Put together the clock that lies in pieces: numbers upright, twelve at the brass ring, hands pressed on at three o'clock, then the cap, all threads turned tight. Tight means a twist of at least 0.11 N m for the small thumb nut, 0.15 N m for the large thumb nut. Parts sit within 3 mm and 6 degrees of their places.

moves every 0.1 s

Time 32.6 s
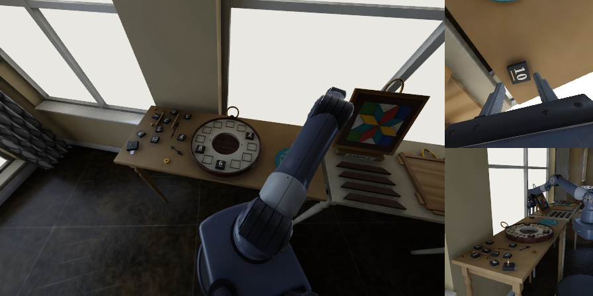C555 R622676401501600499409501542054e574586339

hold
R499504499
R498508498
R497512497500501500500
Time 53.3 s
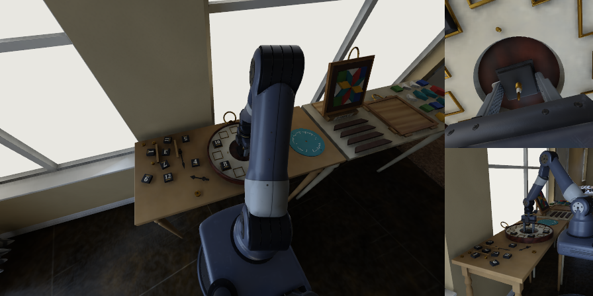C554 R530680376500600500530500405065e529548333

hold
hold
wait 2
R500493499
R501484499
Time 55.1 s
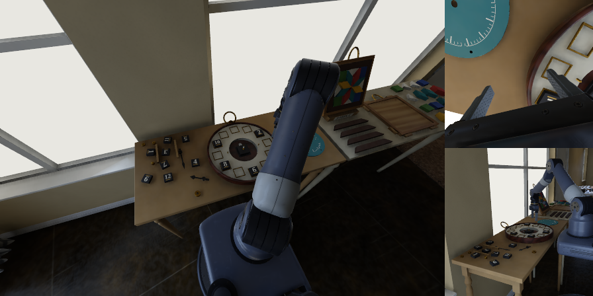C554 R580669401499600499439499420100e554558338

R553510528500529499500
R552511527501529499500
R551511527501528499500
R550511526500527500500
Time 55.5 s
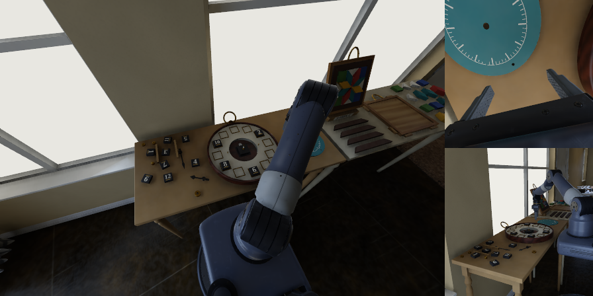C554 R603673413500600499411500454100e566576345

R539509520500521500500
R526506514501514499500
R512502507501506499500
R504501502
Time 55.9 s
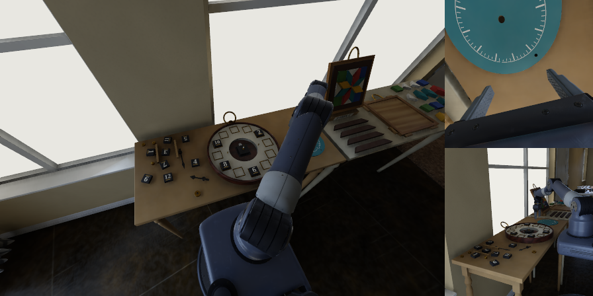C554 R613676418500600500404500470100e572591349

hold
hold
R498505499
R498510498500499500500
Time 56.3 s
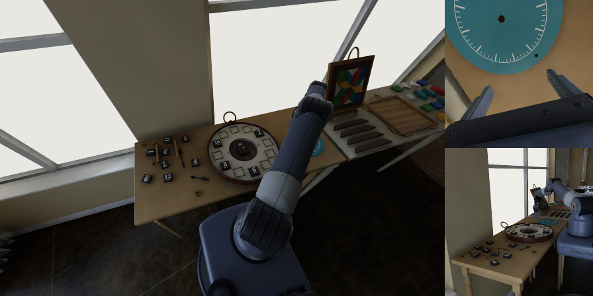C554 R613677418500600500405500470100e573591349

R498514497
R498515498500499500500
R499515499
R499513499
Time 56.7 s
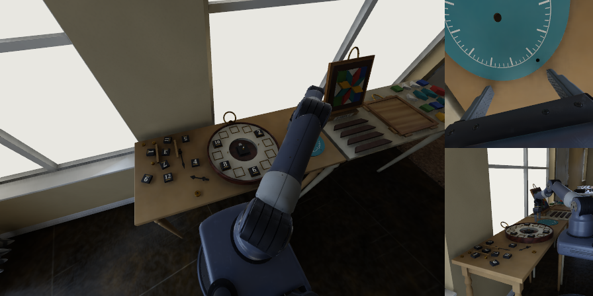C554 R612683417500600500405500469100e573593349

R500510499
R500507500
hold
hold
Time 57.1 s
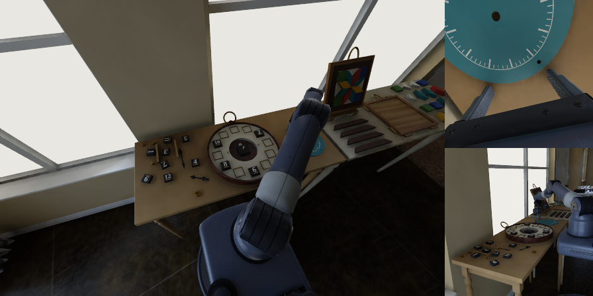C554 R612685417500600500405500469099e573595350

R500502499
R500501498
R501501494
R503501489
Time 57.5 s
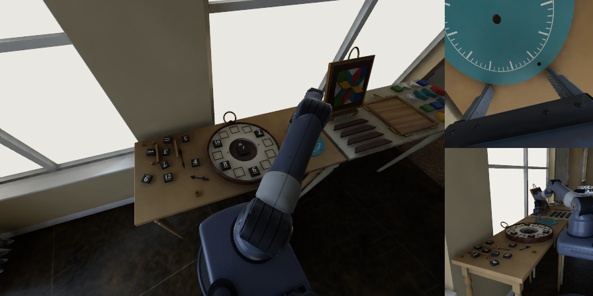C554 R613685416500600500405500468100e573593349

R506501483
R508501477
R509501473
R509501471
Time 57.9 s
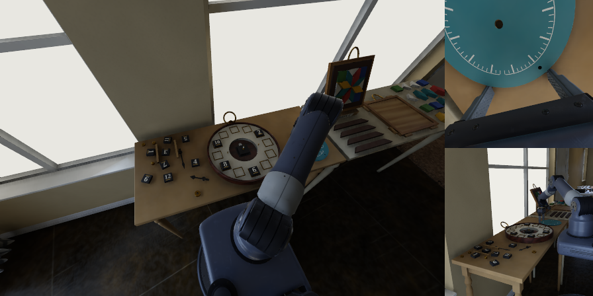C554 R616685406500600500405500468100e575586345

R510501470
R509501471
R509501471
R509501472
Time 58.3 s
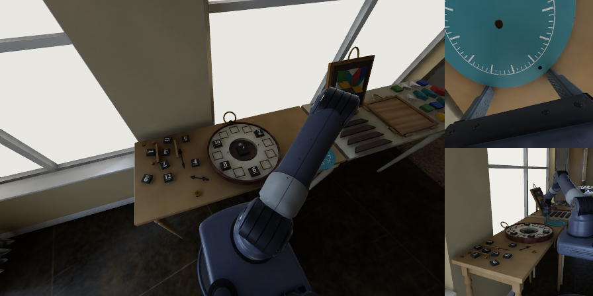C554 R620684393500600500405500468100e578578339

R507500477
R505500485
R503501492
hold
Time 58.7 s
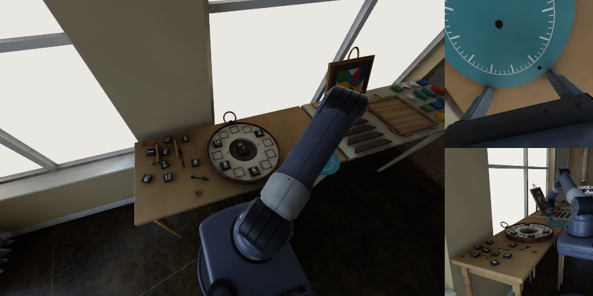C554 R622684388500600500405500469100e580575336

hold
hold
R499498502
R499494502
R498487499500502502500
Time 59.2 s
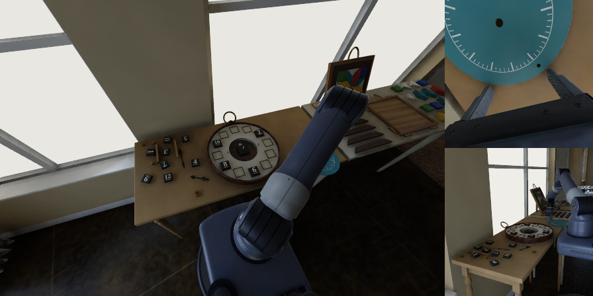C554 R622682388499600500405499469100e579574336

R498482492500506505500
R498479478501513512500
R498479464501519519460
R497481457502524524460
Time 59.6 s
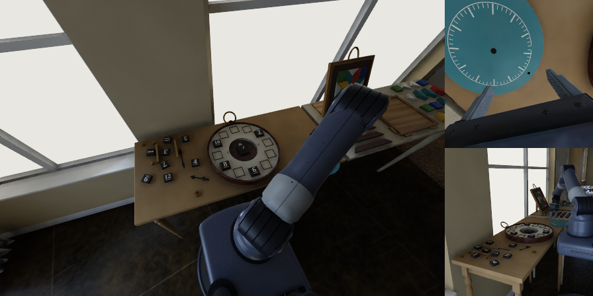C554 R621673377479598503403479491094e583568329

R496485456504527528460
R496487459506528529460
R498488464508529529460
R503489468510530528461
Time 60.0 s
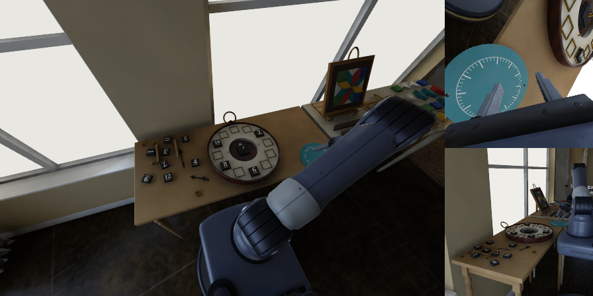C554 R619668360447580529424440525058e593566313

R508491471513529527500
R514492472515529525500
R519494473516529523500
R524498471518529521500
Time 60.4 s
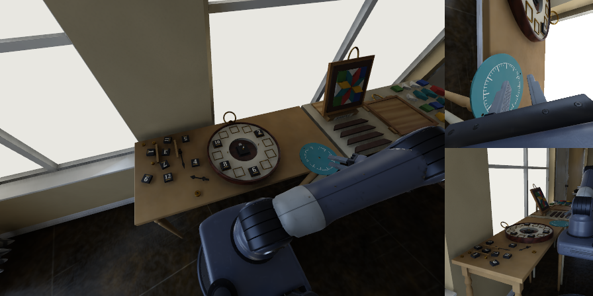C554 R626664348445547569465412533032e604571296

R527504470518528518500
R528514471517525514500
R524522475514520510500
R516523483509513507500
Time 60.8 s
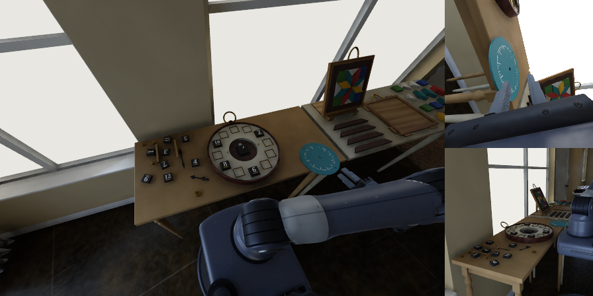C554 R637670337467519592493402518032e614584281

R509518490505507504500
R504510496502503501500
R501504499
hold
R499501500500500500500
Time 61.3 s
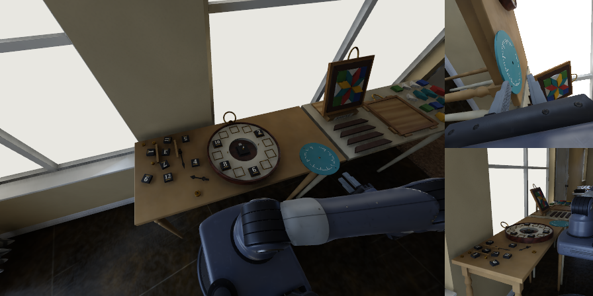C554 R639674335470516594495401515032e616590278

R499502501
R498507503503500501500
R497513506505500502500
R496518508507500502500
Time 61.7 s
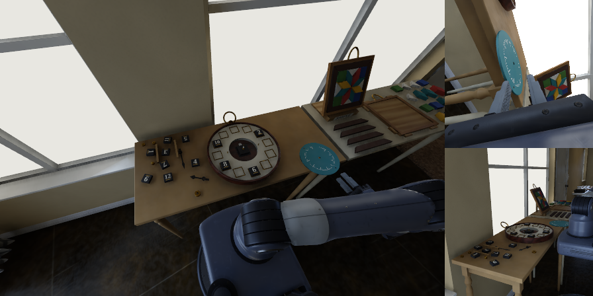C554 R638677336470512595497401511032e617595279

R494520509508500502500
R494519511507501502500
R495514512505501502500
R495508513503500501500
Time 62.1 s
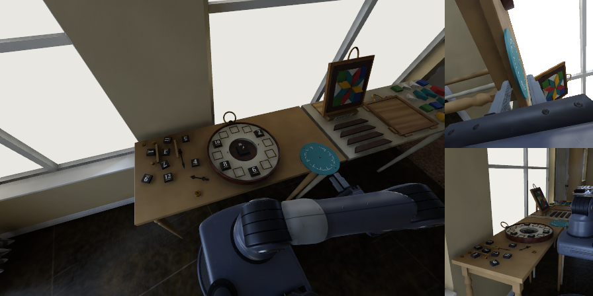C554 R636684341471501596500400501032e619606282

R495503514
R496501513
R496500510
R498500505
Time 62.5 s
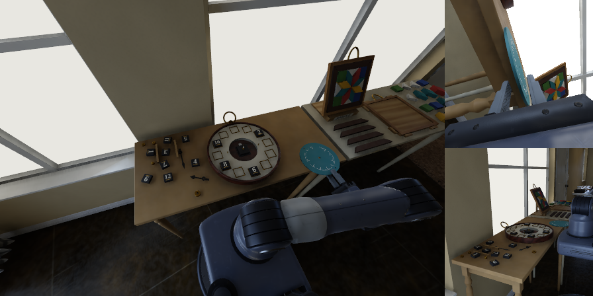C554 R634684346470500596500400500032e619607286

R499501502
hold
R500501500500500500468
hold
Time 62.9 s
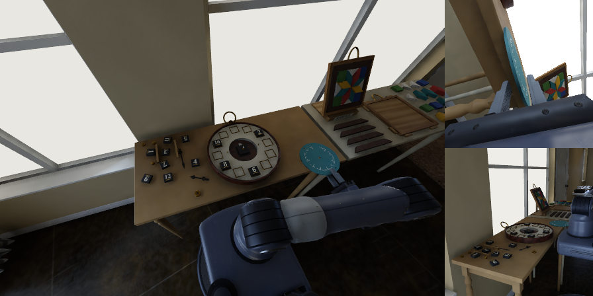C554 R634684347470500596500400500030e619607286

hold
R499501500
hold
hold
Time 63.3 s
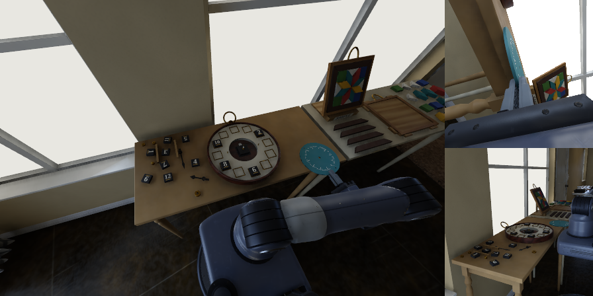C554 R634684347470500596500400500005e619607286

hold
hold
R499498500
R499493500
R498486500500499499500
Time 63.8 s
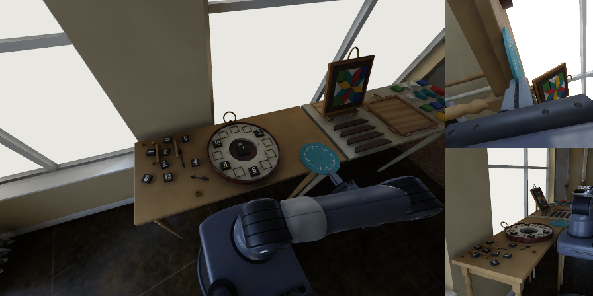C554 R634683347470500596500400500004e618605286

R495482501500498500500
R486479504501495500500
R476478506501491500500
R465479508500486500500
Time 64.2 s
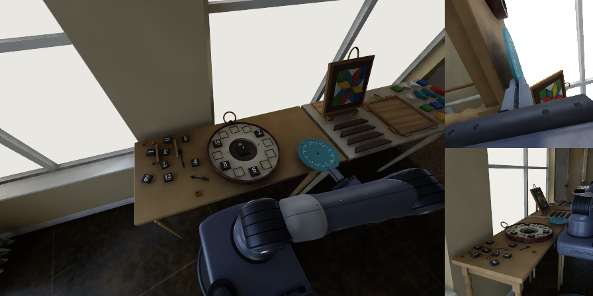C554 R628674348463500593500400500004e617596288

R457481510499483500500
R453484512499482499500
R452485513499482499500
R452487513498482498500
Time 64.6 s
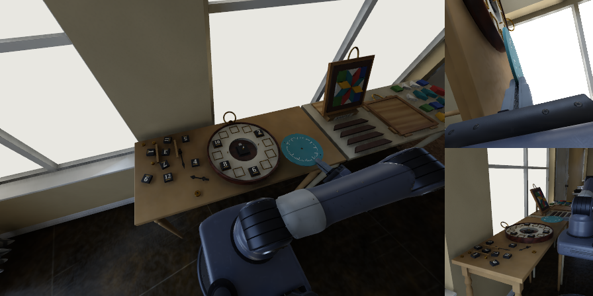C554 R609666353441503581498400502004e612587297

R452488513498482498500
R454488514498483498500
R453487515498483497500
R453487514498483496500
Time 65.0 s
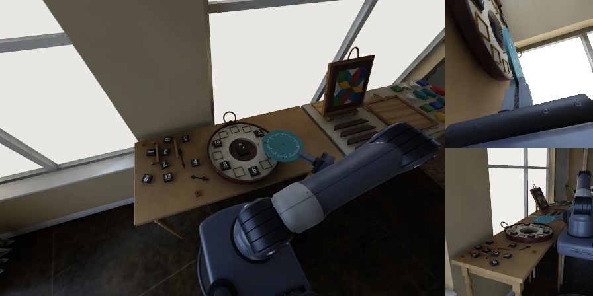C554 R588661359422509562493400505004e604578308

R454488514498484496500
R455490514497484496500
R454491514497484496500
R454494514498485495500
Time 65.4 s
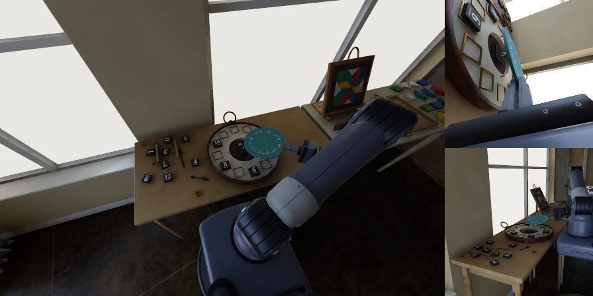C554 R568656365410517541485401507004e592570320

R455497514498486495500
R462501512499488496500
R469505510499490496500
R479506507499493497500
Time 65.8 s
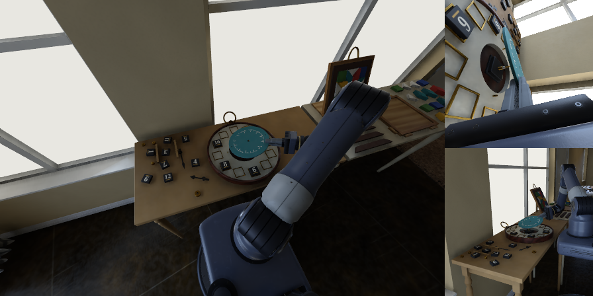C554 R551656371406525522476403506004e580567329

R489505504500496499500
R496504501
hold
hold
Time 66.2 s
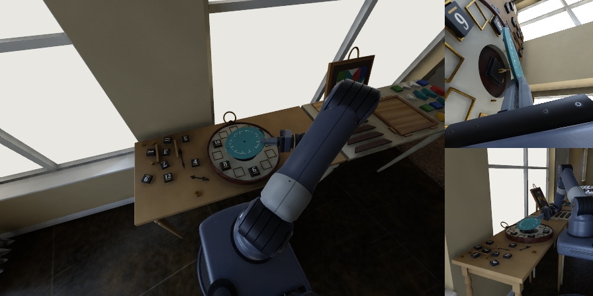C554 R548657372405526519475403505004e579567331

hold
R500503499
R499507499
R499510499499500501500
R499511499
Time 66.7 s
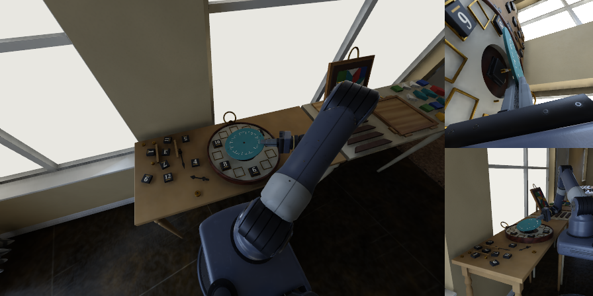C554 R548660372405525519475403505004e580569332

R500511499
R500511499
R500509500
R500507500
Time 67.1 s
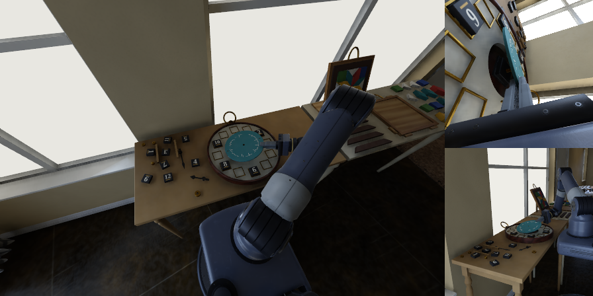C554 R548664371405525519476403506004e581573334

R500505500
R500503500500500499513
hold
hold
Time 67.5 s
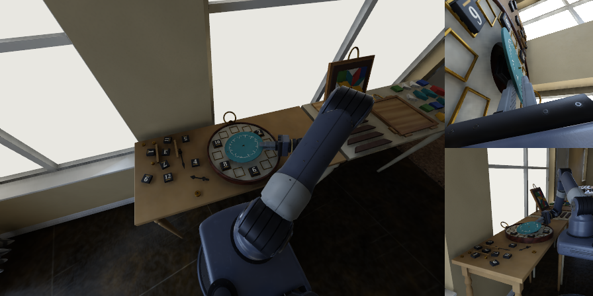C554 R548665372405525519476403506017e581574334

hold
R499500500500500500514
hold
R498501500500500500519
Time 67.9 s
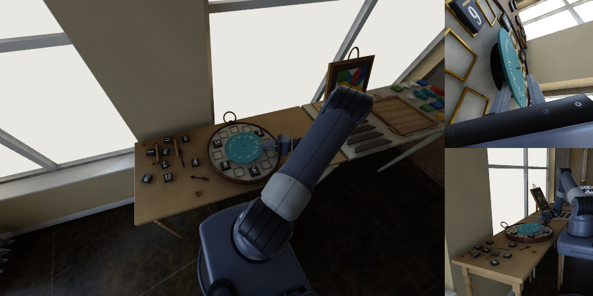C554 R548665372405525519476403506031e581573334

R498501500
R498501500500500500519
R498501500
R498501500500500500518
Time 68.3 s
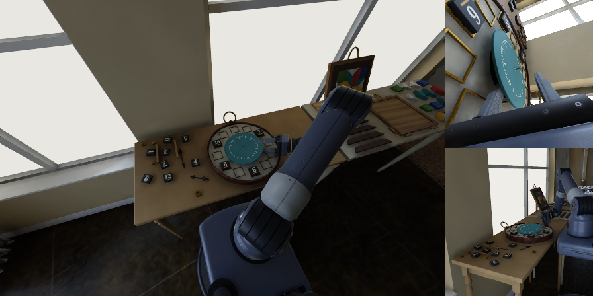C554 R547665372405525519476403506059e581573334

R498501500
hold
R499500500
hold
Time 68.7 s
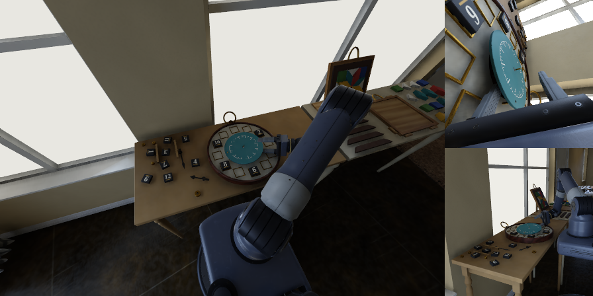C554 R547665372405525519476403506072e580573335

hold
hold
R500501499500500500487
hold
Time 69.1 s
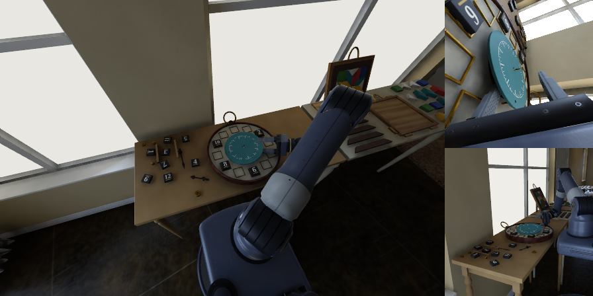C554 R547665372405525519476403506069e580573335

hold
hold
R500501500500500500486
hold
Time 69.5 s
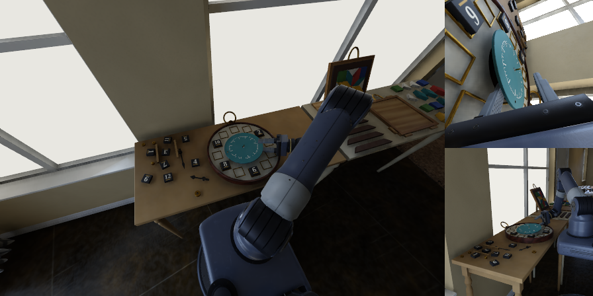C554 R547665372405525519476403506050e580573334

hold
hold
R500501500500500500486
hold
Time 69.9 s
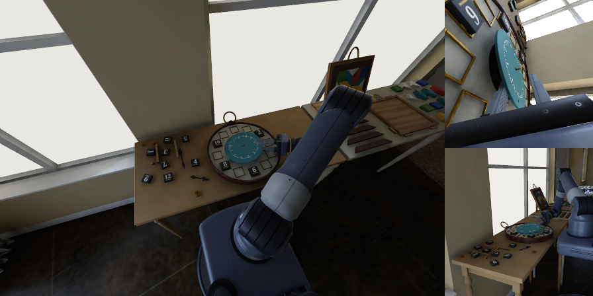C554 R547665372405525519476403506036e580573335

R501501499500500500481
hold
R502501499500500500478
hold
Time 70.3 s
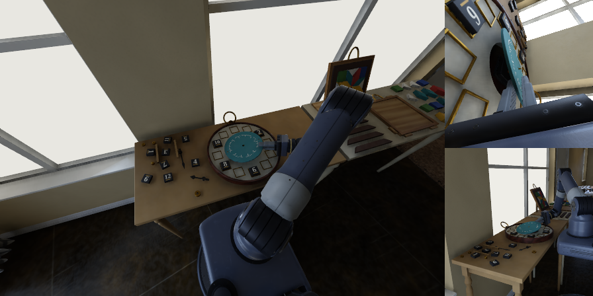C554 R547665372405525519476403506009e581573334

R502500500
hold
R501500499
R502501499
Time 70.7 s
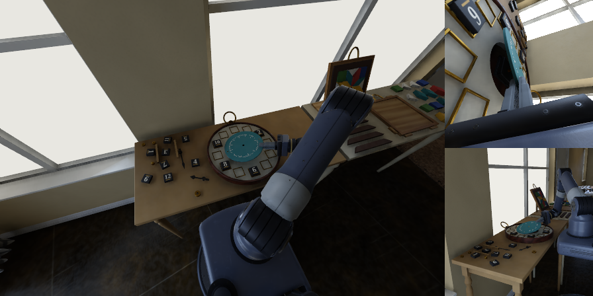C554 R548665371405525519476403506004e581573334

R502500500
R502497500
R501493500
R502490500
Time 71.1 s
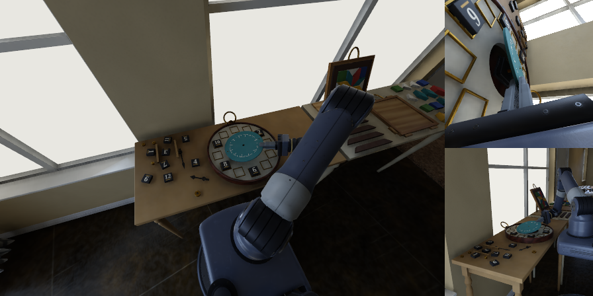C554 R548664371405526519475403506004e580572334

R502489500
R500490499
R499491499
R500493500
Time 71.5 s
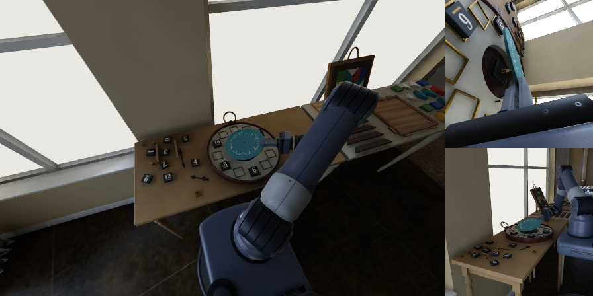C554 R548659371405525519475403506004e579569332

R500496500
hold
hold
R499503499501501500500
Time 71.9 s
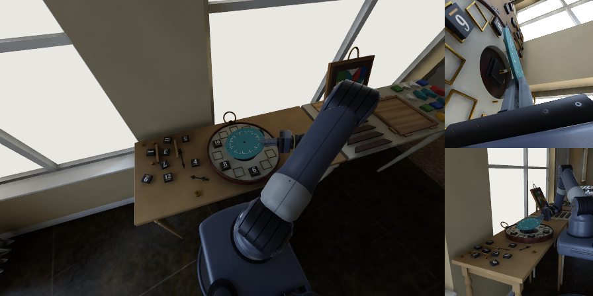C554 R548658371405525519476403506004e579568332

R499506499
R499509499501500500500
R500510499501500500500
R500510499
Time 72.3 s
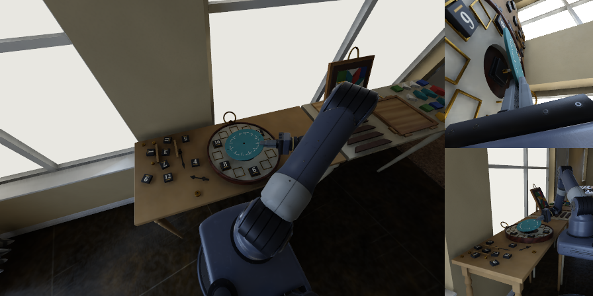C554 R548661371405525520475403505004e580570332

R500510499
R500509500
R500507500
R499505500
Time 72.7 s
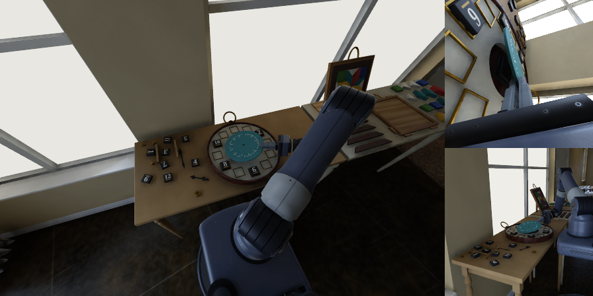C554 R548664371405524520476403505004e581573334

R499503500500500498513
hold
hold
hold
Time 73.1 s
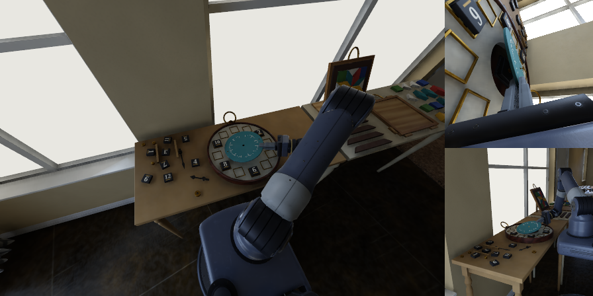C554 R548665371405526520475403505004e581573334

hold
hold
hold
hold
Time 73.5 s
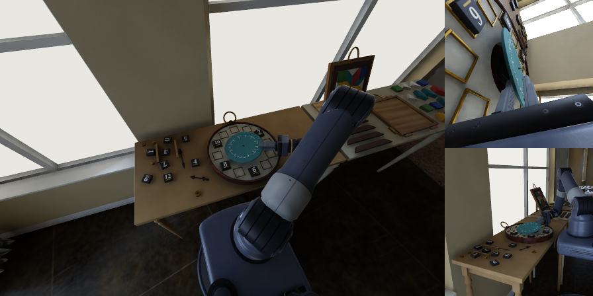C554 R548665371405526520475403505017e581573334

R499501499500500500514
hold
R499500500500500500519
R498500501
